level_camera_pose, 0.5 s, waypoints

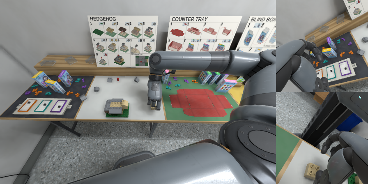R 93 438 277, 0 100 -1, -13 -1 -99, 25, tips 17 18 108, 26 75 109, 6 44 75, -13 40 67. L -459 190 167, 1 100 1, 26 1 -97, 22, tips 18 -20 107, 26 -73 109, 6 -44 75, -13 -40 67. Head -14 51. Camera 494, 0 77 63, 100 0 0
R523610319500600499487499401025t500500500i500500500m500500500r500500500 L385547292501600501526501403022t500500500i500500500m500500500r500500500 E500500

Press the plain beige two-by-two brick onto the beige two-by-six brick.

R523614320500600499487499401025t500499500i499500500r500500499 Li500501500
